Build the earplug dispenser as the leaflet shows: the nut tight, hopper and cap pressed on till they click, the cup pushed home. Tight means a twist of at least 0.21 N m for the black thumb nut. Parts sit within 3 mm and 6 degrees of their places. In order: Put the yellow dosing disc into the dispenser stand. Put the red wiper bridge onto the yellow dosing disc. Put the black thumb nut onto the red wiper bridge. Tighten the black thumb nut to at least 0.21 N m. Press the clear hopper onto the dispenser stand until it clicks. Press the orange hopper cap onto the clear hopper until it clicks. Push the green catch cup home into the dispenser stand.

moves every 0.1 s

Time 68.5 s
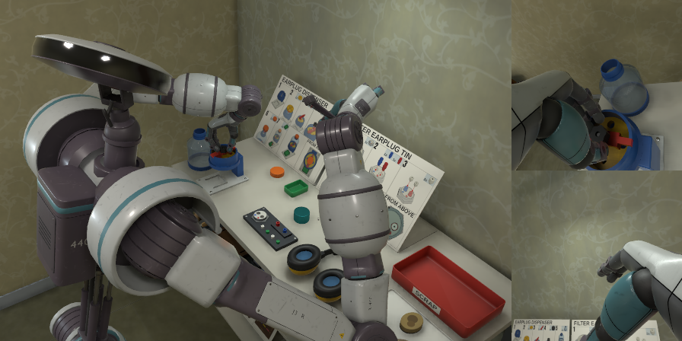C536 R558659544488555583580456541119t521486652i530630654m506630655e555732416 L470761655500600500594500465027t521464653i534414655m509421655e387686627

L501500500500502500500t501490497i499506499m500506497
L500500500500505500500t502477493i499512497m499513495
L500500500500510500500t504466487i498517495m499519492
L500500500500516500500
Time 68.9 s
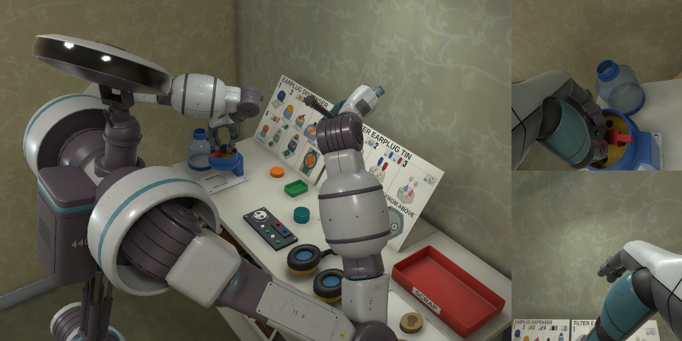C536 R558659544488555583580456541119t521486652i530630654m506630655e555732416 L471761655500600500590500456020t523461652i533420653m509422654e386686627

L500500500500527500500t502469488
L500500501501539499500e471487499
L500500501501546499500t502469488m499519492
L500500501500548499500
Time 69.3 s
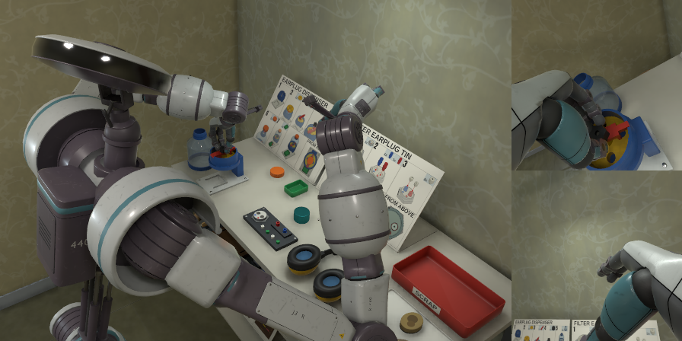C536 R558659544488555583580456541119t521486652i530630654m506630655e555732416 L470761655499600500555500417019t522461653i533420653m509422655e376682626

L500500501500548499500
L501500502500548499500e454484490
L501500502500547499500
L501500502500547499500
